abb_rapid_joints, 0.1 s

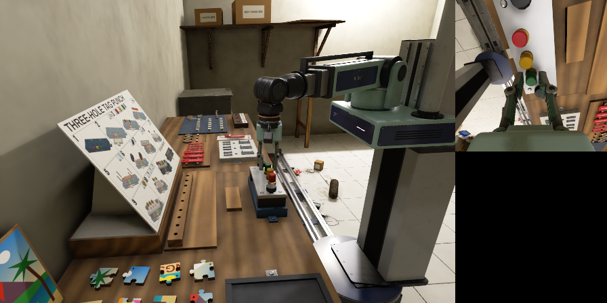R joints -29 89 27 27 0 -89 -50, 498 254 99, 0 0 -100, 98 -18 0, 28. Torso joints 687. Base. Camera 647 980 443, -3 -93 -37, -100 5 -3
MoveAbsJ [-29.5,88.9,26.9,26.9,0.1,-88.7,-50.3], vmax, fine, tool0;
g_MoveTo 27.8;
Set_torso [686.6];
Set_base [0.0,0.0,0.0];

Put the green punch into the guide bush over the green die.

MoveAbsJ [-29.6,92.0,27.0,27.0,0.1,-91.9,-50.3], vmax, fine, tool0;
g_MoveTo 67.9;
Set_base [0.0,-0.1,0.0];
